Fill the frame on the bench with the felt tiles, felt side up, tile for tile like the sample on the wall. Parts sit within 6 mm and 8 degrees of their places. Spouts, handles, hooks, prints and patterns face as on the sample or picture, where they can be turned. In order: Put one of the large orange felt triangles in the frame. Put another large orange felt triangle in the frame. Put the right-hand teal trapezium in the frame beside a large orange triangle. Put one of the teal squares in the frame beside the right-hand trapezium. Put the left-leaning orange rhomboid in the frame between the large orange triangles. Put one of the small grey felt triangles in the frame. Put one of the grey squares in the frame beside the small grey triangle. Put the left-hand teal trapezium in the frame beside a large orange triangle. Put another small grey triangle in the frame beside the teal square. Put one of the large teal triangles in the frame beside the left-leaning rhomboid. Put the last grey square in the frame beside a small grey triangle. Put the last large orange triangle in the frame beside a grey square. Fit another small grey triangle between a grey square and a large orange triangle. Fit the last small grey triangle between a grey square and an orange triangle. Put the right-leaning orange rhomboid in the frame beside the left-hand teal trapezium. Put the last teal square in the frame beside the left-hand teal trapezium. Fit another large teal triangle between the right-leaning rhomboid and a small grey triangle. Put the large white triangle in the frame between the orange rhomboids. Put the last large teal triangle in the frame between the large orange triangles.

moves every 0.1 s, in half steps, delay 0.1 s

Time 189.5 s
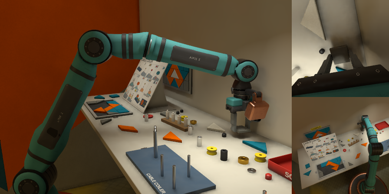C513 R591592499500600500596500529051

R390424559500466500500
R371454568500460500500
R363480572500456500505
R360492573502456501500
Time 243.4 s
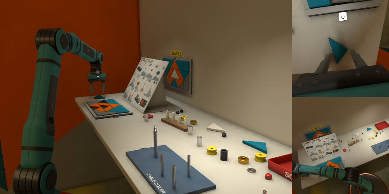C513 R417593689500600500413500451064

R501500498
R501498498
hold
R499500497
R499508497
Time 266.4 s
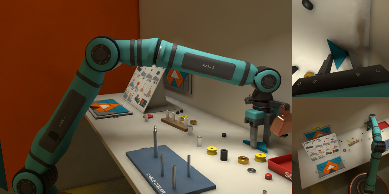C513 R600598472500600500590500543049

R466398526500500500506
R434398551500500500506
R408414574
R386448592500500500506
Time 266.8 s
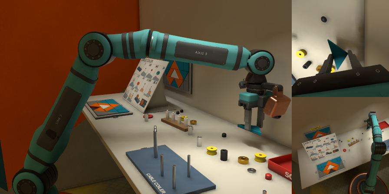C513 R593582478500600500590500543047

R377474601
R373490601500502500506
R372496603
R370496603500502500506
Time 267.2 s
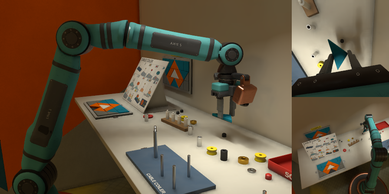C513 R573578495500600500591500542045

R371496603
R372496602502500501506
R372496602502500501500
R370498601
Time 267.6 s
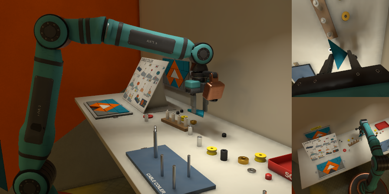C513 R551578512500600500591500542044

R371498604502502501506
R371496604
R372496604
R371496602
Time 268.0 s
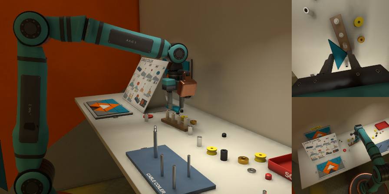C513 R529578530500600500591500541043

R371496602
R371496602500500500506
R372496605
R372498605502502501500
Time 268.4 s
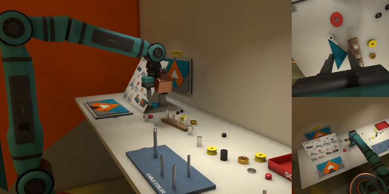C513 R504578550501600499591500541042

R372498605
R372496603
R372496604
R372496604
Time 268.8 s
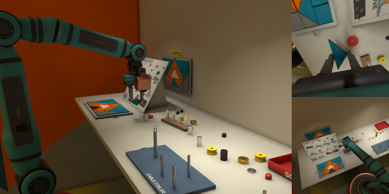C513 R485578566501600500592499540042

R372498604
R372496604501502503500
R372496604
R373498604
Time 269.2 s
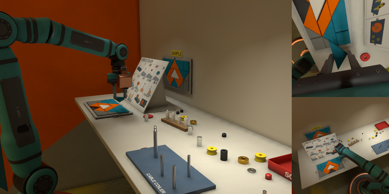C513 R463578583501600500592500539042

R373500605
R373504605
R377514602
R394542588
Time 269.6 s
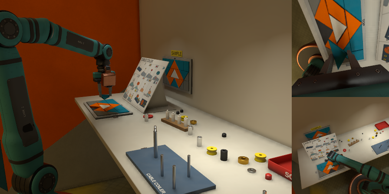C513 R442578601501600499592500539042

R417570567
R450576542
R474564520
R491536507
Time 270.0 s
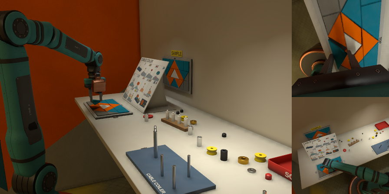C513 R429589612500600500592500539042

R497516501
hold
hold
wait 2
R501498498
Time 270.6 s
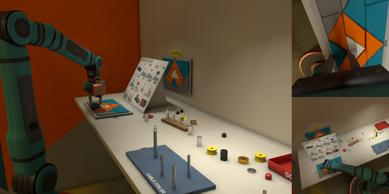C513 R428593612500600500592500539042

R502498496
hold
R502498496
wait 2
R497504497
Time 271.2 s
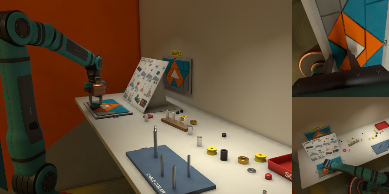C513 R428593612500600500592500539042

R494510498
R494514498
R496512498
R497508497
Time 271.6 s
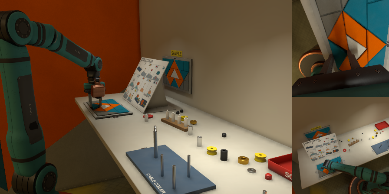C513 R428595612500600500592500539042

R499506497500500500515
hold
hold
hold
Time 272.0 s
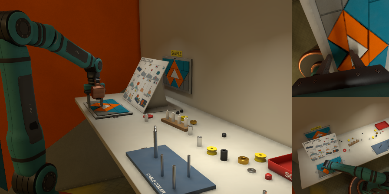C513 R428596612499600500592501539057

hold
hold
R499480497
R499460497
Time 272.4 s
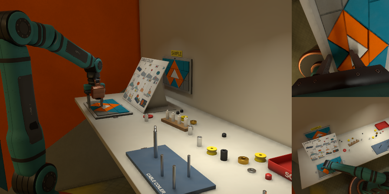C513 R428596612500600500592500539057

R499430497
R501408498501500498523
R501392498
R499388497
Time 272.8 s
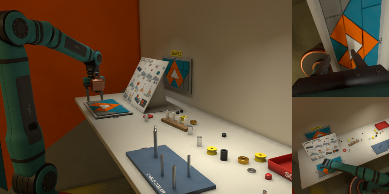C513 R428584612500600500592500539076

R499388497
R499392497
R499410497
R499434497
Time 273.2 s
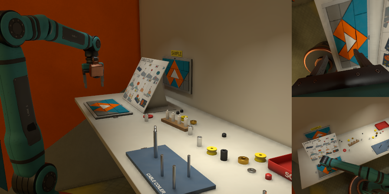C513 R428564612500600500592499539080

R499462497
R500478500
hold
hold
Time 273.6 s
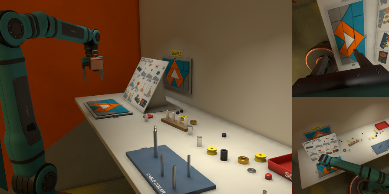C513 R428559612500600500592500539080

R499498497
hold
hold
hold
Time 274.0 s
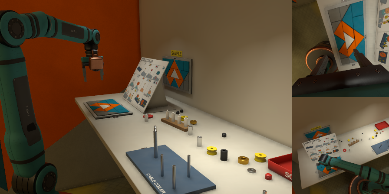C513 R428559612500600500592500539080

hold
hold
hold
hold
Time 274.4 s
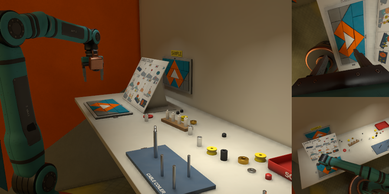C513 R428559612500600500592500539080

done
